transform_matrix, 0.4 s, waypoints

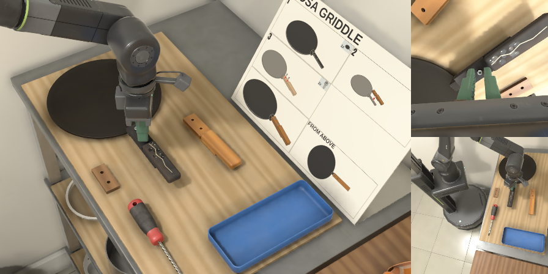R 472 -318 69, 0 0 -100, -85 -52 0, 14. Camera -215 -880 996, 58 35 -73, 52 -86 0
matrix: 0.519 -0.855 -0.002 0.472 -0.855 -0.519 0.003 -0.318 -0.004 0.000 -1.000 0.069; gripper: 0.014

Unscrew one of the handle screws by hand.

matrix: -0.329 -0.944 -0.001 0.472 -0.944 0.329 0.006 -0.318 -0.005 0.003 -1.000 0.069
